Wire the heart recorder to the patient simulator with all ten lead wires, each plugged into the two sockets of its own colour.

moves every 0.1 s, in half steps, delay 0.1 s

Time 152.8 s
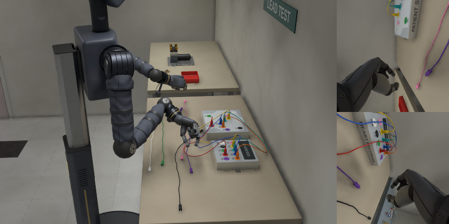C526 R520721619507563422600494504010t515529624i515564625m506544574r490540566l479539559e451705589 L513721780523563574403505526010t515471624i515435626m507457574r490460566l479461560e414657786

Re501506502 L500498500e501502502
R500498500e503516503 Le499508504
Re507524504 L500498500e497512505
Re509530504 Le497516505
Re510536506 Le496518507
Re512540507 Le496520507
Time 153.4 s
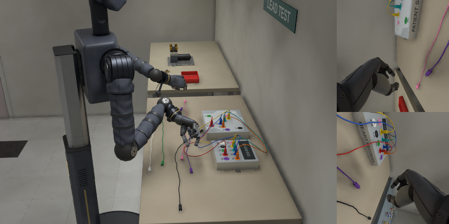C526 R520721619507563423600494504010t515529624i515564625m506544574r490540566l479539559e452710590 L513721780523563574403505525010t515471624i515435626m507457574r490460566l479461560e414659786

Re513540509 Le496522507
Re513540511 Le495522505
R500500500e515538510 Le495522505
Re515536510 Le497520505
R500500500e513530509 L500500500e499518504
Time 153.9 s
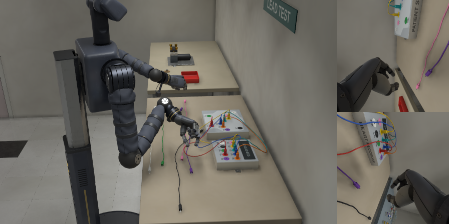C526 R520721619507563423600494504010t515529624i515564625m506544574r490540566l479539559e455721592 L513721780523563574403505525010t515471624i515435626m507457574r490460566l479461560e412665788

R500502500e508522508 Le499514502
Re505514505 L500502500
hold
hold
hold
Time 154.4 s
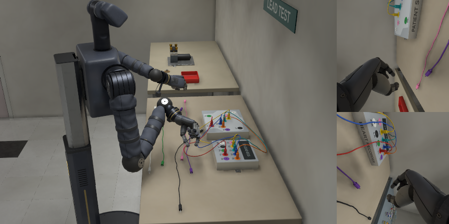C526 R520721619507563423600494504010t515529624i515564625m506544574r490540566l479539559e458726594 L513721780523563574403505526010t515471624i515435626m507457574r490460566l479461560e412668789

R500530500501498502500e466502503 L496528499502500499500
R499560498e446502499 L494558500
R498580499 L494580500
R500586500500500500500 L498584499500498500500
R500578500 L499576498
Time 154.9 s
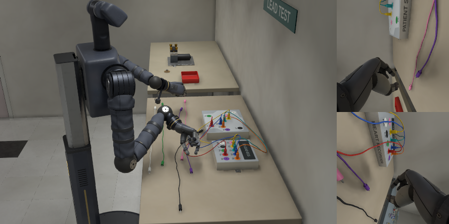C526 R520734619507563423600495505010t515529624i515564625m506544574r490540566l479539559e450726593 L512734781523562575403505525010t515471624i515435626m507457574r490460566l479461560e412672787

R499560498 L499558498
R499532498 L500530500
hold
L500500500
R500500500
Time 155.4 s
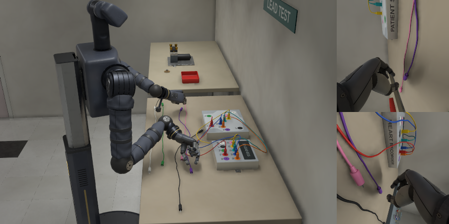C526 R520744619507563423600495505010t515529624i515564625m506544574r490540566l479539559e446726591 L512744780522563575403505525010t515471624i515435626m507457574r490460566l479461560e414679785

hold
hold
L498498501
L496494501
L496494499
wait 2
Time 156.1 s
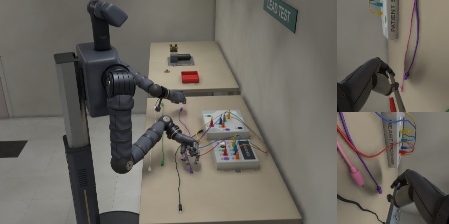C526 R520744619507563423600495505010t515529624i515564625m506544574r490540566l479539559e446726591 L512743780522563575403505525010t515471624i515435626m507457574r490460566l479461560e414678785

R500502500 L501504502
R496516499 L502522501500502500500
R493532498500502500500 L504538501
R496536499 L504540499
R498532501 L502534499e511512495
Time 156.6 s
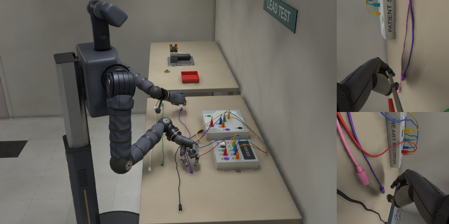C526 R520748619506563423600495504010t515529624i515564625m506544574r490540566l479539559e445725591 L512748781523563575403505525010t515471624i515435626m507457574r490460566l479461560e414680784

R500526500 L502528499
R500522500 L501520502
L500512500
R499504498
hold
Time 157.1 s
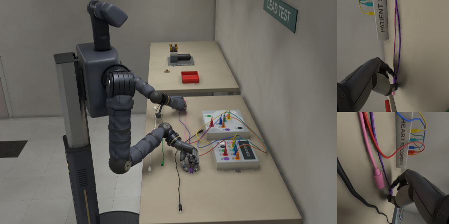C526 R519754619506563423600495504009t513530624i515564625m506544574r490540566l479539559e444726591 L513754781523562575403505525010t513471624i515435626m507457574r490460566l479461560e416683783

R500502500t503499501 L500502500t503501501
R500502500t502503500i500496500 Lt503497501i501505500
Rt502504500 Lt503496501i501506500
Rt502505500i500495500 L501504502t503494500i501506500
Rt502505500i501494500 Lt502496499i500504499
Rt502504500 L500506500t503492498i501508498m500500499r500500499l500500499
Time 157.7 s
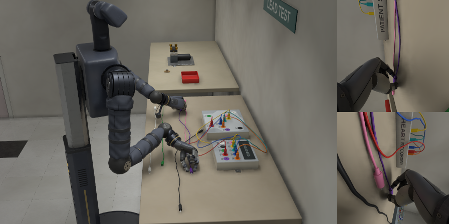C526 R519754619506563423600495504006t513532624i515562626m506544574r490540566l479539559e444726591 L513754781523562575403505525005t513468625i516439626m507457574r490460566l479461560e416683783

Rt502503499i501495498 Lt503489497i502512496m500500497r500500497l500500497
Rt502508498i501490497m500500498r500501498l500500499 Lt503488497i502513496
Rt502511496i502487495m500500497r500500497l500500497 L498506501499502502500m500500497r500500497
Ri502488496 Lm500500497r500500497l501499498
Rm500500497r500500497 Lm500500497l501499498
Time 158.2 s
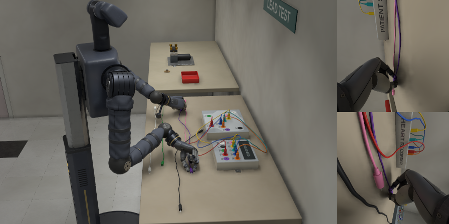C526 R519754619506563423600495504001t514535624i516559626m506544573r490540564l479539558e444726591 L513754781524562575404505526000t513464624i516442626m507457571r490460563l479461557e416683783

R500500500t502510497m500500497r500500497l501501498 L499502498m500500497r500500497l501499498
R501482504m500500497l501501498e508498498 L499484490m500500497r500500497l500500498
R504460507504500501500m500500497r500500497l501501498 L504462476494498502500
R512440507523502500500t501507499i501492498m500500497l500500498 L513440457477494500500t501491497i501510497m500500497r500499497l500500498
R516432504543504498500t502504499i501495499m500500497r500501498l500500498 L521432440457490502500t501494498i501506498m500500497l500499498
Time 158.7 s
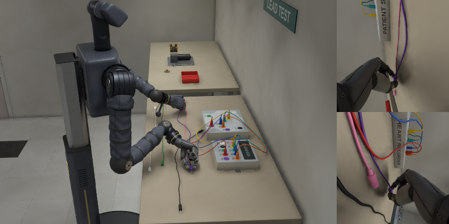C526 R520750619506564423600495504001t514536624i516558625m507544568r490540560l479540554e445725591 L513750778523564573404505526000t514465624i516442626m507456567r490460559l479460554e416681783

R521430500556504499500 L527430426445488503500t501495498i501505498m500499499
R525434499562504497500t501505499r499502500 L531434417438486503500r500499500l500500501
R527440499563506497500m500500501l500500501e515500487 L535440411436486501500t501495499m500500502r500499501
R528446496563506497500e534494459 L537444411434486502500
R529450494563506497500e531492454 L536448407434488502500r500500501
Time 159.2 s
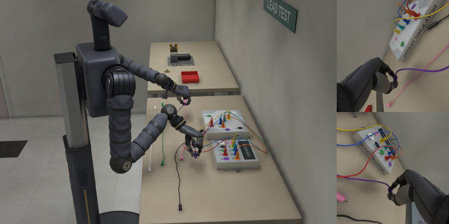C526 R525734622505593463600493497002t514534624i516558626m507544566r490542559l479540553e446726591 L520734757515592536401513510002t514465624i516442625m507456565r490458558l478459553e422677785

R528454494564504499500e509496479 L538452404434488502500e539502491
R528458496564504499500e500496484 L539458402435486504500e544510486
R529460498563506497500e498494478 L539460400437486503500
R531464500562506497500e493496490 L541464393438486503500
R533470499560504498500e488500503 L542470391440486502500t501494498
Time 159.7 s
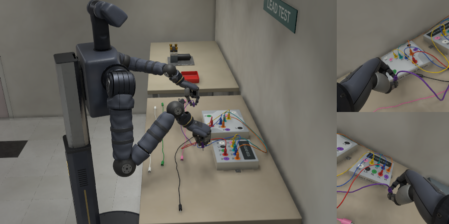C526 R534720623509596526599495487002t514535625i516558626m507544567r490542559l478540554e449724582 L531720726512596474401509489002t514466624i516442625m507456566r490458559l478459554e435681780

R531476500553504498500e491496490 L539476394446488501500
R527482501543502498500t501506498e495496483 L535482403456492500500m500500501
R521488502529502498500e502498493 L527486420471494500500
R518492503516502500500 L521492440485496500500
L512496468494498500500
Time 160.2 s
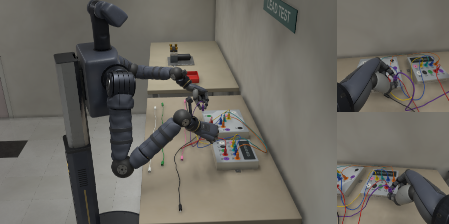C526 R541715624511580559599499483001t514535624i516558626m507544567r490542559l478540554e449723581 L539715700514579441402501479001t514465624i516442625m507456567r490458559l478459554e444689771

R502498501502500499500
R498500501
hold
hold
hold
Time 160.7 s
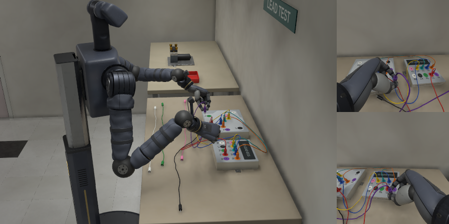C526 R543714624511578562598499483001t514535624i516558626m507544567r490542559l478540554e449724581 L541714696514577438402500478001t514465624i516442625m507456567r490458559l478459554e446691768

hold
R498502501
hold
R500500500
hold
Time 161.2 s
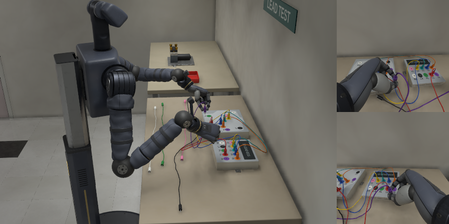C526 R542714624511578562598499483001t514535624i516558626m507544567r490542559l478540554e449724581 L541714696514578439402500478001t514465624i516442625m507456567r490458559l478459554e446691768

hold
R513500501500504500500 L525500501500502500500
R527498501502512499500 L552502502500504500500
R542502501502522501500e524504518 L578504503499506502500
R550510501502532501500e523502514 L593512505499508504500
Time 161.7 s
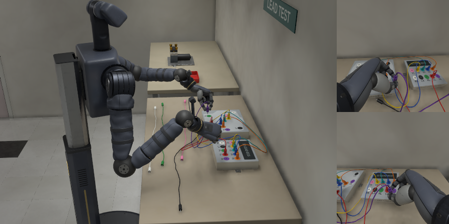C526 R545714624514577562598499479001t514535624i516558626m507544567r490542559l478540554e451724583 L546714696513578438402501479002t514465624i516442625m507456567r490458559l478459554e450690767

R552528502504544501500e511504518 L599526504497512503500t500494499
R548548501506548500500e498506521 L590546504497514503500t500493498i501507498m500500499
R532564502504534499500e489500499 L566564505t501491498i501508498r500499499l500500499
R517570501500518500500t501507498i501494498e485494475 L538570504500504500500i501509497m500499498r499499498
R506562500500508500500t500506498i500495498m500500499r500500499e483494478 L515564500t502489497i501510497m500499498l500499498
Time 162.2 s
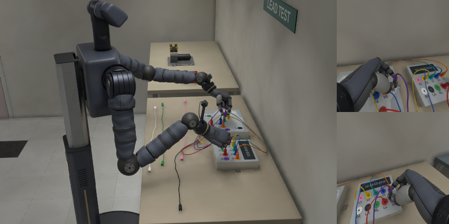C526 R558723624534575557585502447001t514535624i516558626m507544567r490542559l478540554e453725586 L569723697505576436401497489001t513465624i516442625m507456566r490458559l478459554e467687754

R502548499t500505498 L504550499t502489496i502511496m500499498r500499498
R500534500m500499500r500499500 L500536500t503490497i502510497m500500498
R500522500t501505499 L501524502t502494498i501507498
R500516500r500500501 L501516502t502495499i500505499m499500501r500501501l501501501
R500512500 L500514500i501506498r500501502
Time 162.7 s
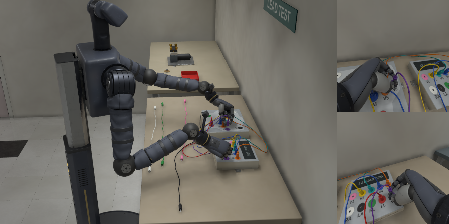C526 R560735624536575555583502444001t514535624i516559625m507544567r490541559l478540554e450724583 L571736697504577436401497490001t514465624i516442626m507455564r490457556l478458552e468690748

R498510501 L498512501t502493498i501507498m500500502
R498508501 L498510501t502491497i501509497
Lt502490497i501510497m500500499r499499499l500499499
R500504500 Lt502489497m500500498
Lt502488497i502512496r500499498
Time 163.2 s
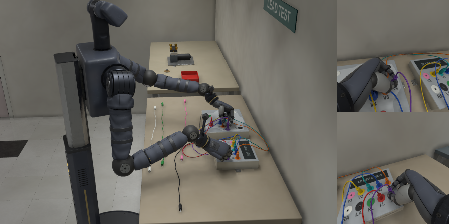C526 R559738624536575555583502444001t514535624i516558625m507544567r490542560l478540554e449724584 L571738697504577436401497490001t514465624i516442626m507455565r490458558l479459553e468691747

Rt500506498i501495499 Ll500500499
Rt500509497i501493498r500500499 L498504501t502486496i502514495r500500499
R501504502t501513496i502488496m500501498r500501498l500501499 L499506502t503482494i503517493
R502506501t501514496i502485495r500501497l500501498 L499508502i503518493m500500499
R501508502t501515495i503484494m500501497 L499510502
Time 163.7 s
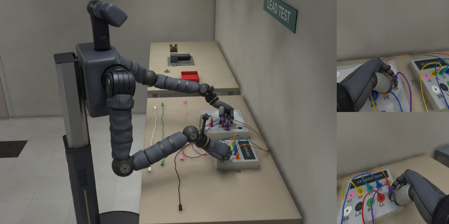C526 R559738624536575555583501444000t514536624i516559626m507544566r490542559l478541553e449724584 L571738697504577436401497490000t514464624i516443625m507455563r490457556l478458551e468691747

R500510500t501516494i503483493 L499512502
R500512500i503484494r500501499l500500499 L499514502
R502512499m500500499 L499516502
hold
R501508502
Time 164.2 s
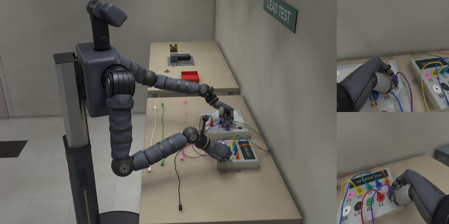C526 R559739624536575556583501444000t515536624i516558625m507545563r490543557l478541551e448724584 L571739698504577436401498490001t515465625i516443625m507455563r490457556l478458551e468692747

hold
hold
hold
R500504500t500509497i501491497 L498506501t502483494i503516494m500500501
R500500500t500501500i500499500 L500502500t501491497i501508497m500499503r500501502l500500502
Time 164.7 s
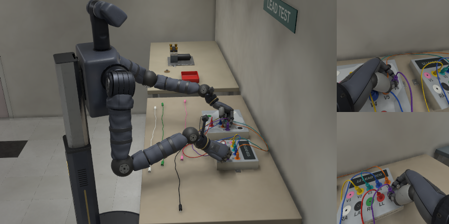C526 R559739624536575556583501444000t515536624i517558626m507545563r490543556l478541551e448724584 L571739698504577436401498490001t515465625i516443625m507455563r490457556l478458551e468692746

Rt500499500i500501500 Lt501501499i500498499m500503506r500502506l501503505
R500498500t500497500i500502500 L500500500t500505500i499495500m499501509r500503507l501502508
R501490502498500501500t500497500i500503500 L498490501499498498500i499494500r500501507l501502507
R501480502496500499500 L496480499501498496500t500504500i499495500m500499505l500500505
R501474504494500500500m500500501r500499501l500500501 L495476497503500495500t501501500i500498500r500500502l500500503
